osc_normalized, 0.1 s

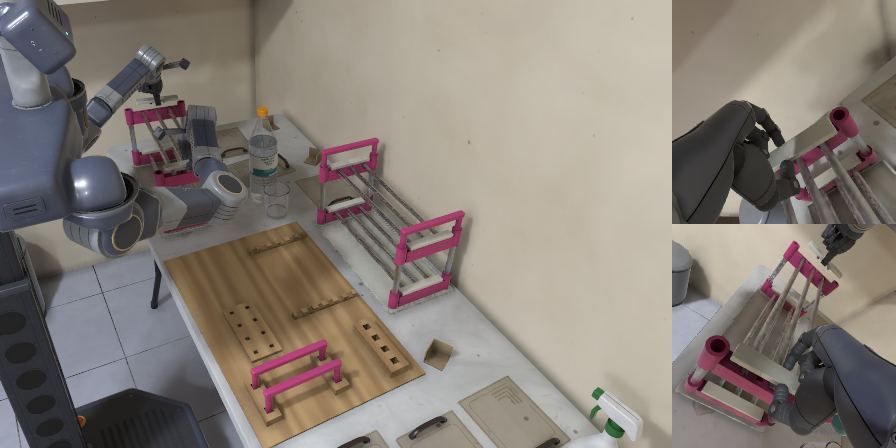R 389 337 958, 0 5 -100, 5 100 5, 9, tips 17 30 106, 18 63 108, 6 45 62, -10 43 56, -22 42 51. L 412 715 978, 1 9 -100, -13 -99 -10, 9, tips 18 -30 107, 18 -63 108, 6 -45 62, -10 -43 56, -22 -42 51. Base. Camera -9 -1087 1868, 43 67 -61, 87 -50 6

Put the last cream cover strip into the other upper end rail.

[0.000, 0.000, 0.000, 0.000, 0.000, 0.000, 1.00, 0.000, 0.000, 0.000, 0.000, 0.000, 0.000, 0.000, 0.000, 0.000, 0.000, 0.000, 0.000, 0.000, 0.000, 0.000, 0.001, 0.030, 0.000, 0.001, -0.001, 0.029, 1.00, 0.000, 0.000, 0.000, 0.000, 0.000, 0.000, 0.000, 0.000, 0.000, 0.000, 0.000, 0.000, 0.000, 0.000, 0.000, 0.000, 0.000, 0.000]
